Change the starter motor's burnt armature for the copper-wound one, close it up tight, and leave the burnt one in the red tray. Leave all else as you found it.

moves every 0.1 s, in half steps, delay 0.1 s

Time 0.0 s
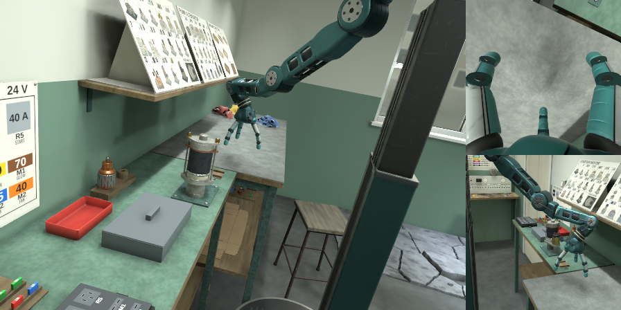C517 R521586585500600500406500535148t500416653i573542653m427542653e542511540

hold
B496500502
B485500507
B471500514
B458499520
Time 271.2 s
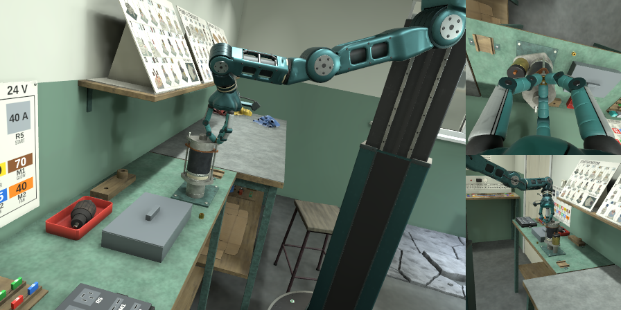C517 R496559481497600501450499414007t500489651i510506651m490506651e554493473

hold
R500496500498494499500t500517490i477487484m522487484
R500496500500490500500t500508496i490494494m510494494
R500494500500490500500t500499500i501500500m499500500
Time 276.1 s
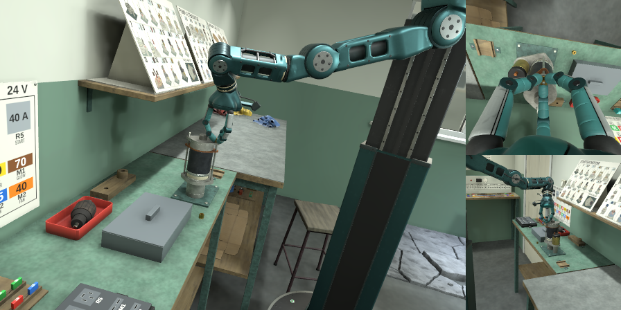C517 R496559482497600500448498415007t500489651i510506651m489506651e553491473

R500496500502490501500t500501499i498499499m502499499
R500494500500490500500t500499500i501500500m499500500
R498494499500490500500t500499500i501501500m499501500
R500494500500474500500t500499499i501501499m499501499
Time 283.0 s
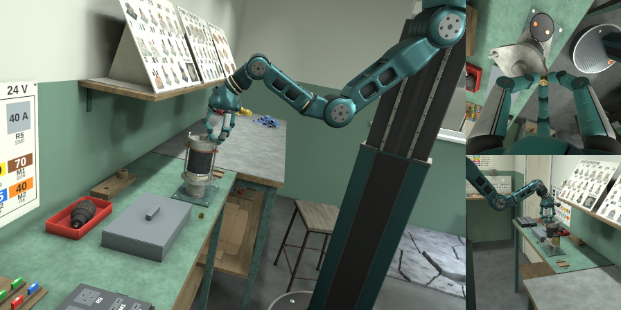C517 R496559481496600500598504482014t500485652i514508652m487507653e578522480

Rt500502499i496498498m506497497
Rt500511494i485491491m517490490
Rt500516491i479488486m523487485
Ri481489487
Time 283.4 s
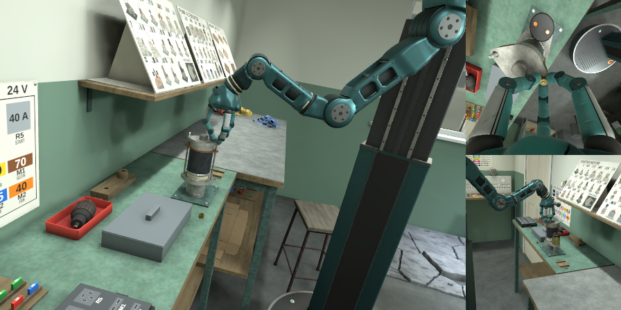C517 R496559481497600500598503482008t500488652i511507652m490506652e578523480

R500498500500514500500
R500498500498542499500t500514492m520488486
R500498500498570499500
R500498500498594499500
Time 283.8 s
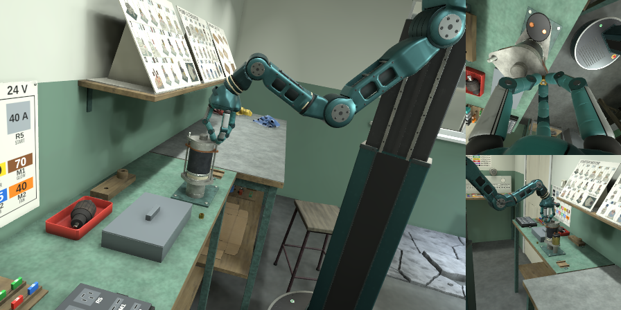C517 R496559481497600500592503462007t500488652i511506652m490506652e576521478

R500500500497608501500t500515491i481489487m522487485
R500498500497612501500t500518489i478487484m524486482
R500498500497612501500t500520488i475486481m526485480
R500498500497612501500m527484479
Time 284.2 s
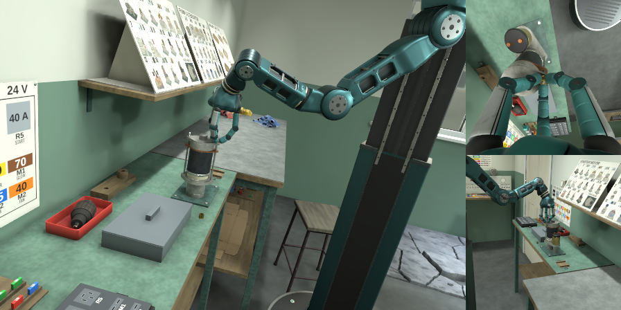C517 R496559481497600500548501412007t500488651i511506651m490506652e570515474

R500498500497608501500t500520487i475485480
R500498500497598501500
R500498500496588500500
R500498500498558499500
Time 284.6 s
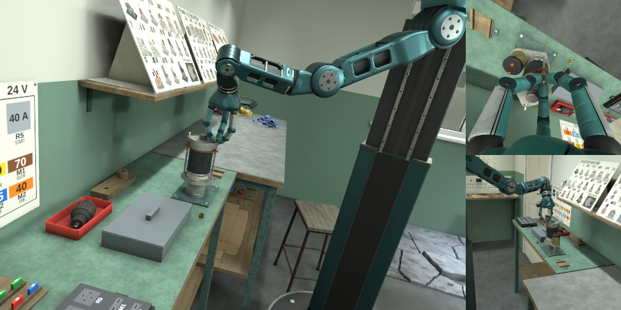C517 R495559481496600500472499404007t500488651i511506651m490506652e558500473

R500496500500524500500
Rt500516491i479488485m522487484
Rt500514493i482490488m519488487
hold
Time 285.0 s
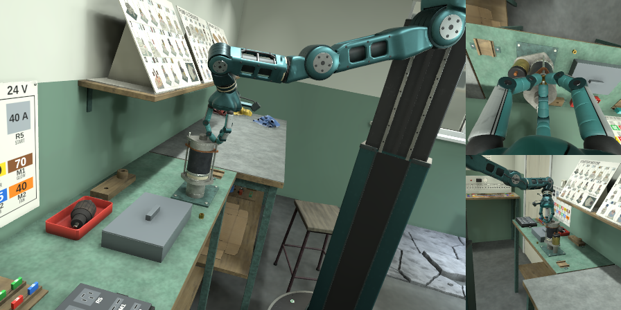C517 R495559481496600501447498415007t500488651i511506651m490506652e554492473

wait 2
R500494500
hold
Rt500516491i481489487m521487486
R500496500500500500500t500518489i478487484m523486483
Rt500520488i476486482m526484480
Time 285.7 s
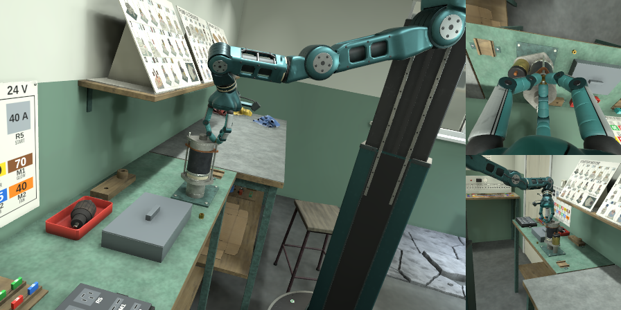C517 R495559481496600501448499415007t500488651i511506651m490506652e554491473

R500494500500498500500t500512493i485491490m516490489
R500494500500492500500t500502499i497498499m503498499
R500494500500490500500t500499500i501500500m499500500
R503492499500492500500t500498500i501501500m499501500
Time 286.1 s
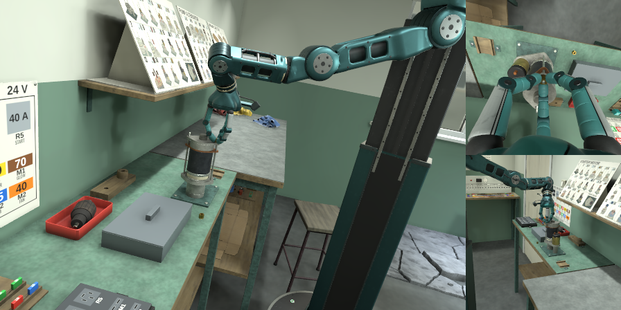C517 R495559481496600501451499413009t500487652i512507652m490506653e554492473

R503492499500486500500t500498499i501501499m498501499
R502494501500468500500t500498499i502501499m498501499
R500498500503444499500t500496500i504502500m494503500
R501500498503416499500t500496501
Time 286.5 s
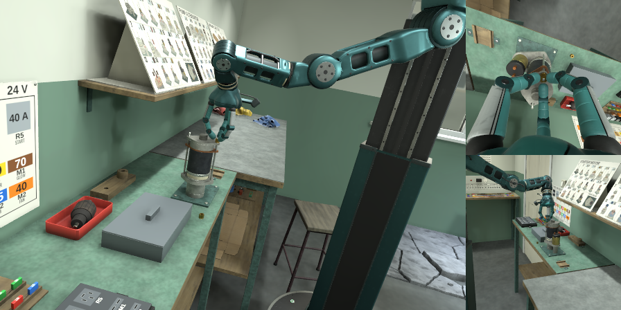C517 R495557482496600500467499406014t500484651i513508651m488507652e556497473

R501500498503396499500t500496501i503502501
R502500501504388500500
R502500501504388500500
R502502501504388500500
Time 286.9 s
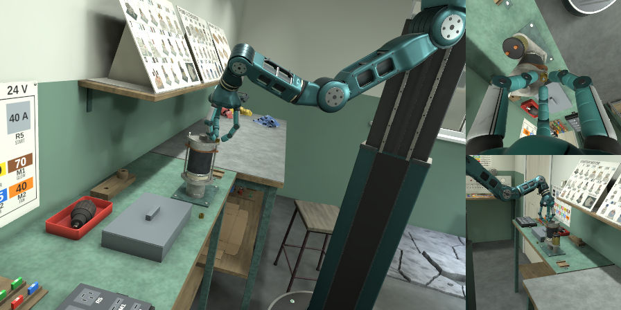C517 R495557481497600500541501409023t500480652i517510652m483510652e567512473

R502504501504388502500
R501508503502388501500
R501508503502406501500
R499506502502448501500
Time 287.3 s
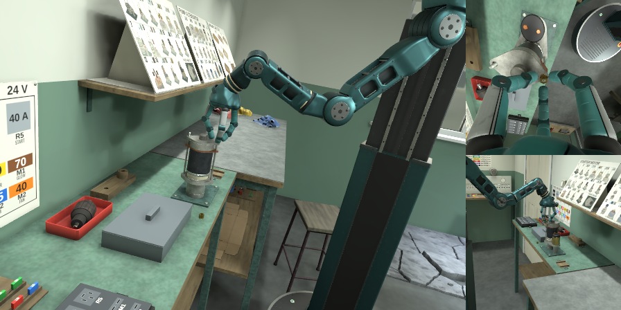C517 R495558481497600500595503468023t500480652i517510652m483510652e576521478

R500502500500484500500
hold
hold
hold
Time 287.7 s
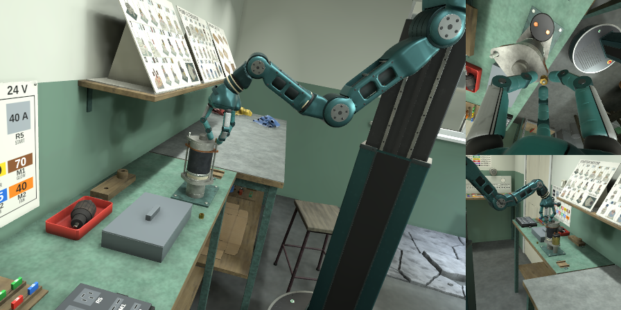C517 R495558481497600500598503482023t500480652i517510652m483510652e577522480

hold
R502502501
R502504501
hold
hold
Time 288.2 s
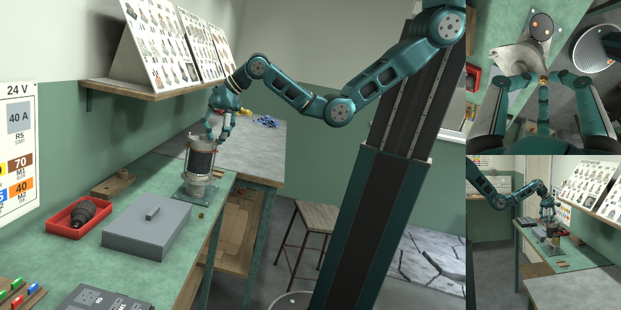C517 R496559481497600500598503481023t500480652i517510652m483510652e577522480

hold
Rt500504500i497498500m504498500
Ri496498500
Rt500504500m504497500
Rt500504500i496498500m505497500
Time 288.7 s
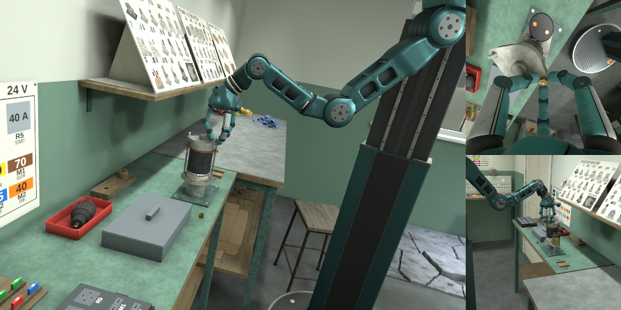C517 R496559482497600500598503481017t500483652i514508652m486508653e577522480

Rt500504500i496498500m505497500
Rt500504500i496498500m502499499
Rt500502499i497498498m504498497
Rt500510494i486492491m515491490
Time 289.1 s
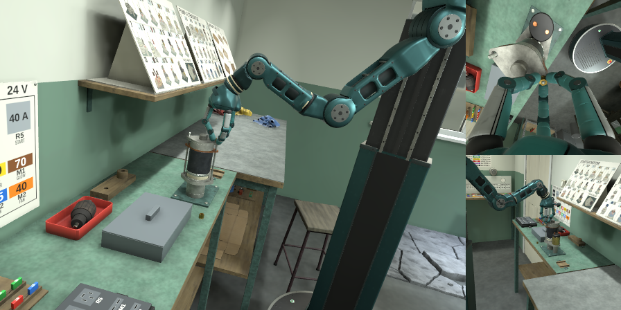C517 R496559481497600500598503481011t500486653i512507653m488507653e577522480

Rt500516490i479488485m522487485
Rt500515492i481489487m521488487
R500498500500510500500
R500498500499538502500
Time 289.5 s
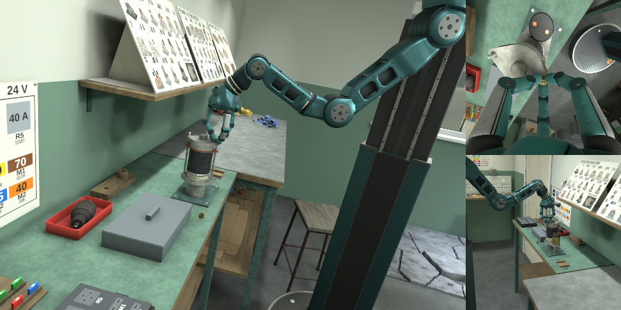C517 R496559481497600500598503481007t500488651i510506651m490506652e577522480

R500498500497568501500
R500498500497592501500t500515492i480489487m521488486
R500498500498608499500t500514492i482490488m520488487
R500498500498614499500t500516491i479488486m522487485
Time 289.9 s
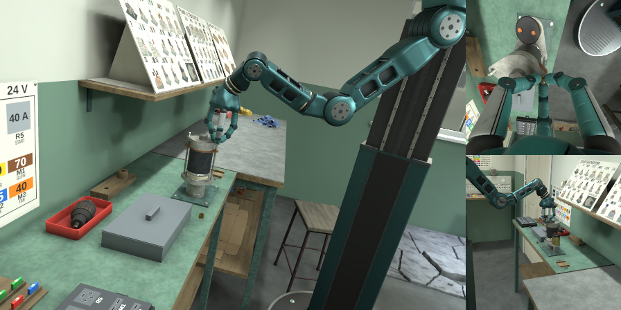C517 R496559481497600500581502441007t500487651i510506651m490506652e575520477

R500498500497614501500t500519489i477487483m524486482
R500498500497612501500t500521487i475485480m527484479
R500498500497608501500
R500498500497598501500i475485481
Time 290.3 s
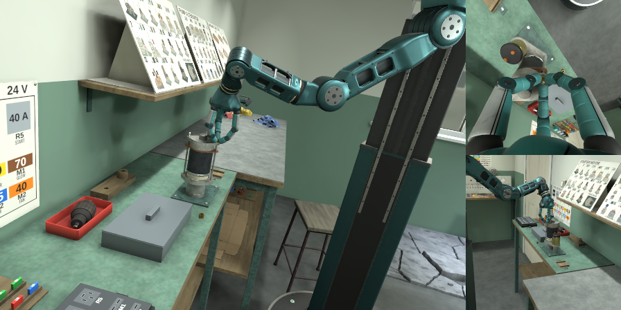C517 R496559481496600500510500400007t500488651i510506651m490506652e565509473

R499498502497588501500m526484480
R499498502498562499500
hold
R502498501498506499500t500519488i476486481m526485480
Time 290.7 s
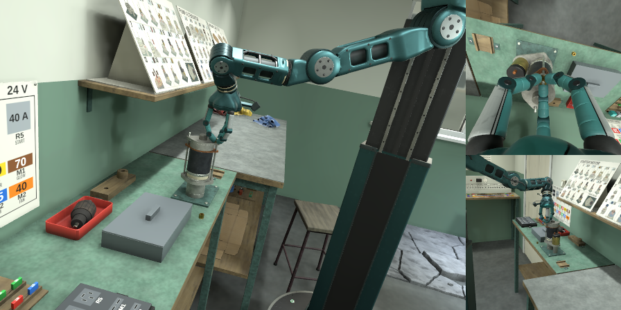C517 R496559481496600501450499413007t500488651i510506651m490506652e554492473

Rt500515492i481489487m520488486
R502498501500500500500t500514492i482490488m519489487
Rt500512494i484490490m517490489
R502498501500496500500t500506497i492495496m508495496
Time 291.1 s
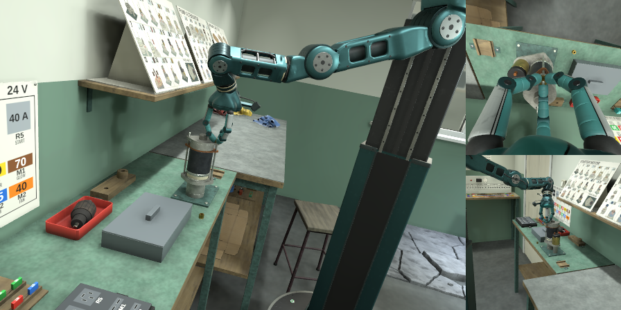C517 R496559481496600500448498415007t500488651i510506651m490506652e554491473

R502496501500490500500t500500499i499500500m501500500
R502494501500490500500t500499500i501500500m499500500
R500494500500492500500t500498500i501501499m499500499
R500494500500480500500t500498500i501501499m499501499
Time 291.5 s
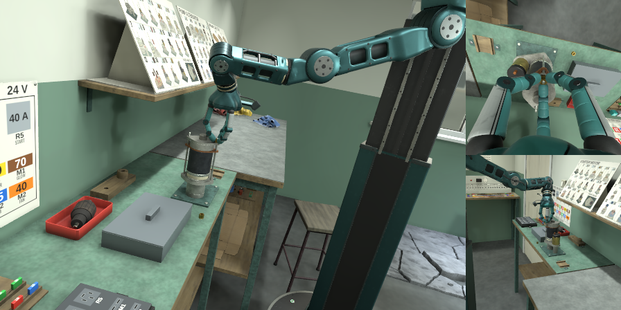C517 R496558481497600500453498412012t500486651i512507652m488507653e555494473

R500494500502460501500t500496500i503502499m498501499
R500496500502432501500t500497500m497502500
R501500498503406499500i503502500m497502500
R503500499504392500500t500499501m497502501
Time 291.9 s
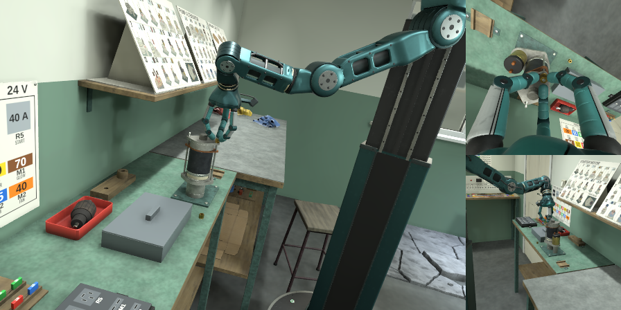C517 R495557481497600499499499400018t500482651i515509651m485508652e562506473

R502500501504388500500t500498501i502501501m497502500
R502500501504386500500i502501501
R502500501504386500500m499501500
R502504501504388502500t500499500
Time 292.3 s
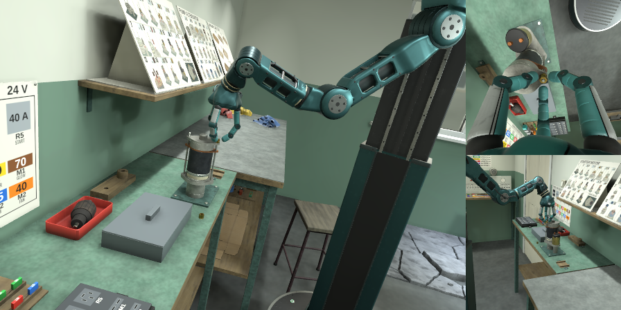C517 R496557481497600500566502425022t500481652i517510652m483510652e571516474

R499510502502390501500
R499510502502422501500
R499504502502464501500
hold
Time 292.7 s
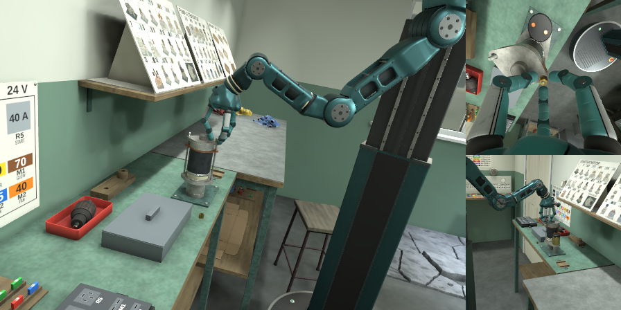C517 R496559482497600501598503481023t500480652i517510652m482510652e577522480

hold
Rt500501500i499500500
Rt500505500i496498500m504498500
hold
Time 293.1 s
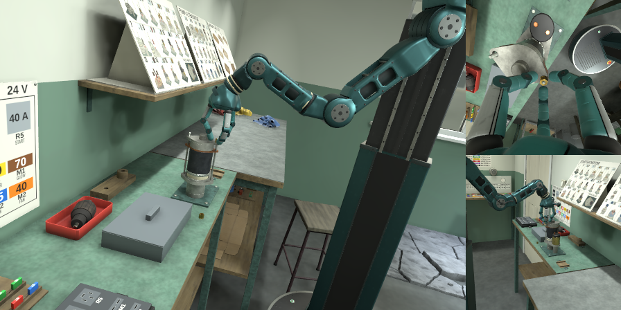C517 R496559481497600501598503482021t500481652i516509652m483510652e577522480

Rt500505500i496498500m504498500
Rt500505500i496498500m504498500
Rt500504500i496498500m504498500
Rt500499500i496498500m504497500
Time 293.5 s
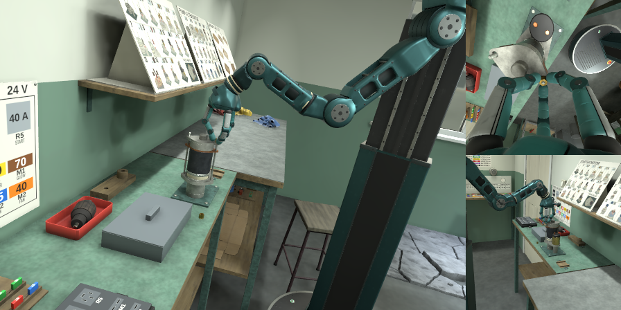C517 R495559482497600501598503482012t500487653i512507653m487508653e577522480

Rt500502499i497499499m503498499
Rt500512494i487492492m514492492
Rt500521489i477487483m523487483
R500500500500502500500t500517491i480488486m520488486
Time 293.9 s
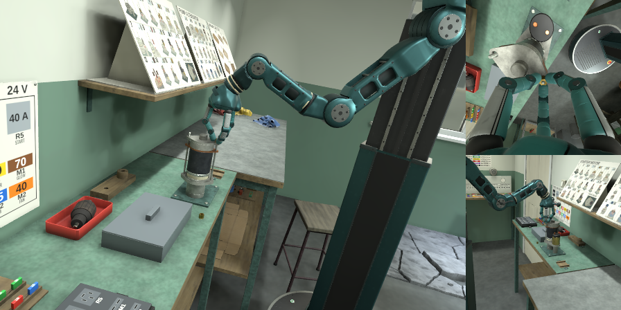C517 R496559482497600501598503482009t500488652i511506652m489507653e577522480

R500500500498522499500i481489487
R503500499497550501500m519489487
R503500499497578501500
R501500498498600499500t500517490i480488486m521488485
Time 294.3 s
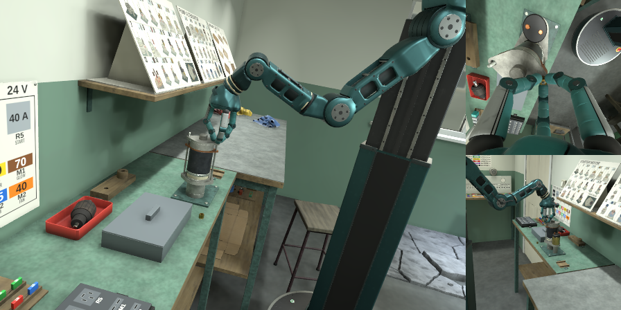C517 R496559482497600500591503458007t500488652i510506652m489506652e577522479

R501500498498612499500t500520488i477486483m523486482
R501500498497614501500t500522487i475485481m526485480
R501498498496614500500i474485480
R501498498496612500500
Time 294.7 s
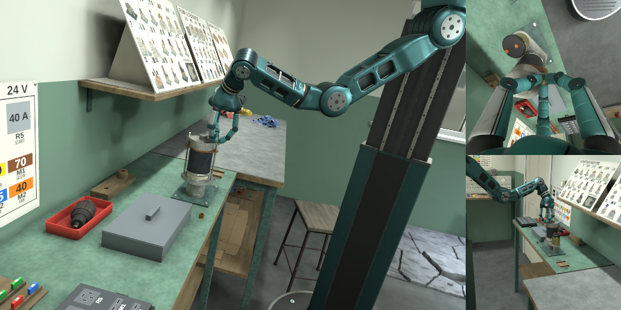C517 R496559482496600500532501405007t500489652i510506651m489506652e569515474

R500498500498606499500
R498498499498596499500
R498498499498580499500
R500498500498548499500
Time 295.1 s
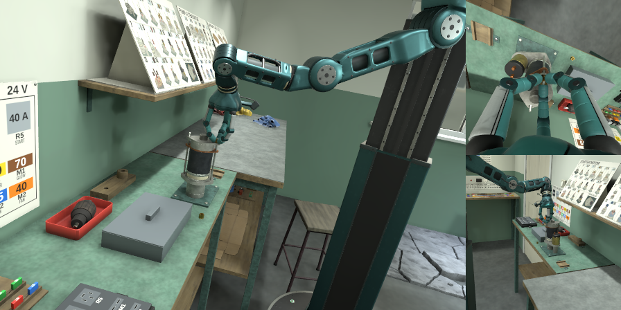C517 R496559481496600501460499408007t500489652i510506652m489506652e558499473

hold
Rt500518489i478486483m523486483
Rt500516491i480488486m520488486
Rt500512493i485491490m515491490
R500498500500494500500t500504499i495497498m505497498
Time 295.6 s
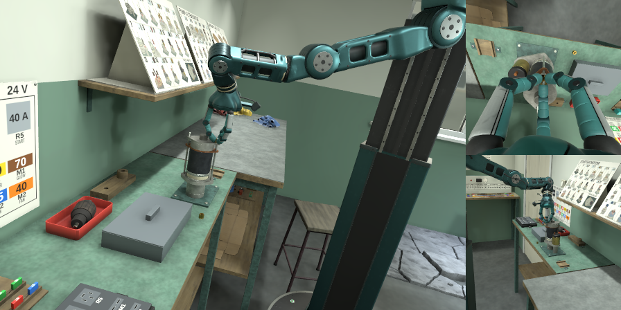C517 R496559481497600501448499415007t500489652i510506652m489506652e553491473

R500496500500490500500t500499500i501500500m499500500
R500494500500490500500t500499500
R500494500500488500500t500499499i501501499m499501499
R500494500500472500500t500498499i501501499m498501499
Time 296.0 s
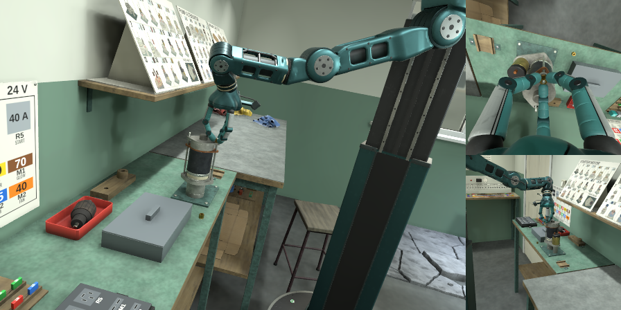C517 R496558481497600501453499411011t500486652i512507652m488507652e554493473

R500496500502450501500t500494500i504503500m495503500
R501498498502422501500i505503500
R501500498503400499500
R503500499504390500500t500498500
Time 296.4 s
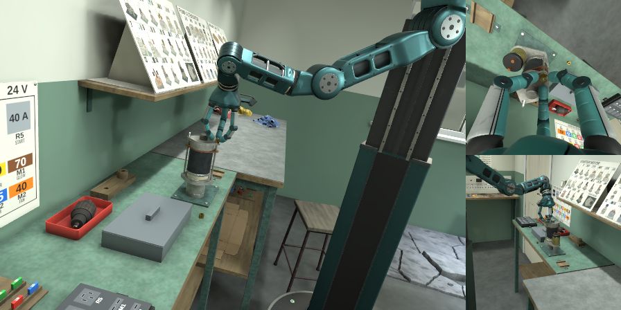C517 R495557481497600499497499400021t500481652i516509652m484509652e561504473

R502500501504388500500
R502500501504388500500
R501502503504386500500
R501508503504388500500
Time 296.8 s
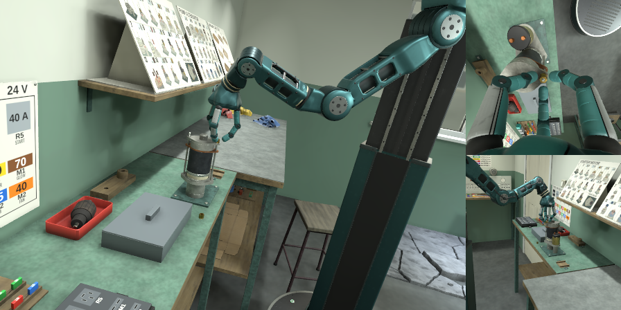C517 R496557481498600501578502438024t500480652i518510652m483510652e574519476

R501510503502398501500
R500506500501438503500
R500502500499478502500
hold
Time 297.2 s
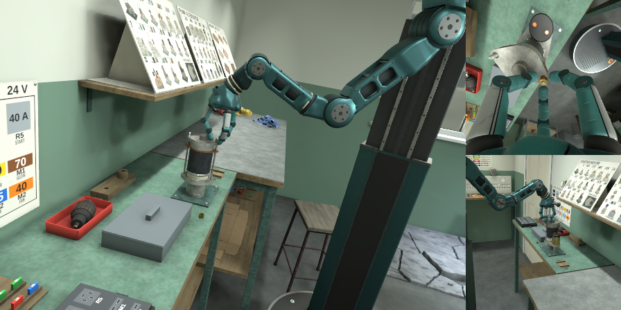C517 R495559481496600501598504481024t500480652i518510652m483510652e577522480

hold
Rt500503500i498499500m502499500
Rt500504500i497498500m504498500
Rt500504500
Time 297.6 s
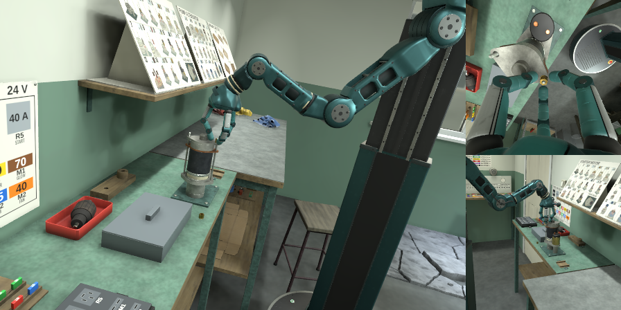C517 R496559481496600500598504482020t500482652i516510652m484509652e578523480

Rt500504500i497498500m504498500
Rt500504500i497498500m504498500
Rt500504500m504498500
Rt500500501i497498500m501500500
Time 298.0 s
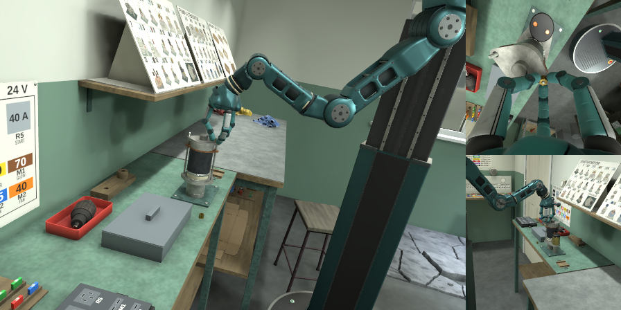C517 R496559481496600500598504481012t500486653i513508652m488507653e578523480

Rt500499500i497498501
Rt500506497i494496497m508496496
Rt500515492i485491490m518490489
R500502500500506500500t500518491i481489486m522487486
R500500500500532500500t500516491
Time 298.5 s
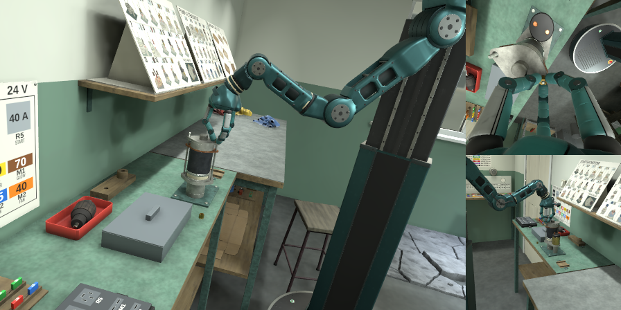C517 R496559481496600500598504480008t500488652i511506651m489506652e578523480

R500498500498562499500t500515492i483490488
R500500500496588498500m520489487
R500500500498604499500t500516491i482489487m521488486
R500500500497612501500t500518489i479488485m523487483
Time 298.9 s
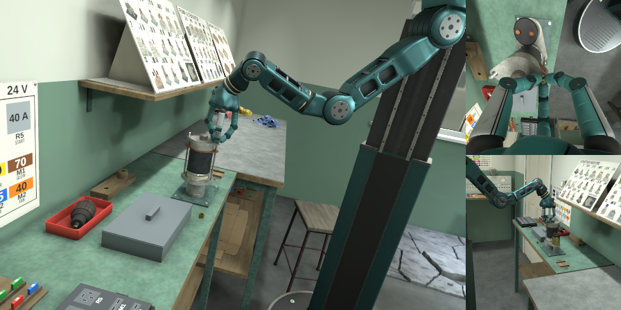C517 R496559481497600500570502428007t500488652i511506651m490506652e573518476

R500498500497614501500t500520488i477487483m526485481
R500498500497614501500t500521487i476486481m527485479
R500498500497610501500
R500498500497600501500
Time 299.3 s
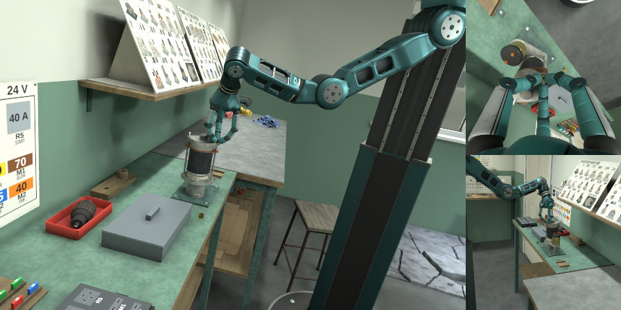C517 R496559481496600500504500400007t500489651i510506651m490506652e565510473

R500498500496592500500
R500498500498568499500t500518490i478488485m525486482
R500498500498534499500t500515491i482490488m521488485
Rt500514492i483491489m520489486
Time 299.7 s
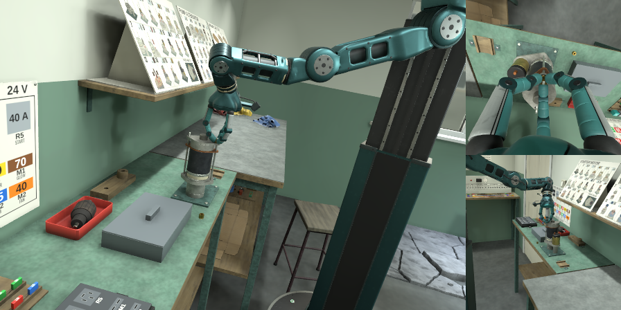C517 R496559481496600501449499414007t500488651i511506651m490506652e554493473

Rt500516492i482490488m521488486
Rt500518490i479488486m524487483
Rt500520488i477487483m526486480
Rt500521487i475486482m528485479
R500496500m528485479
Rm528485479
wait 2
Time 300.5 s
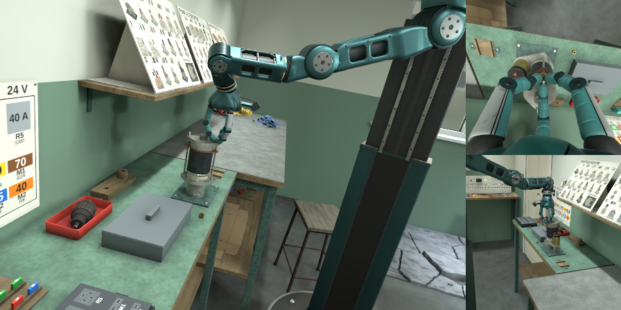C517 R496559481496600500448498415007t500488651i511506651m490506652e553491473

Rt500514492i483491489m519490487
Rt500503499i496498498m505497498
Rt500499500i501500500m499500500
Rt500499500i501501500m499501500
Rt500499499i501501499m499501499
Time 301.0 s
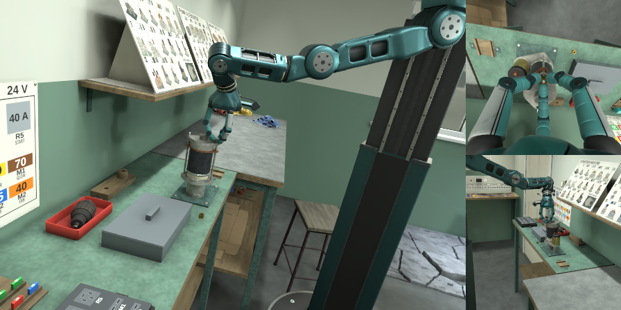C517 R496559481496600500448498415011t500486652i512507652m488507653e553491473

Rt500498499i501501499m498501499
Rt500494500i505503500m494503500
Rt500493501i506503501
Rt500495501i504502501
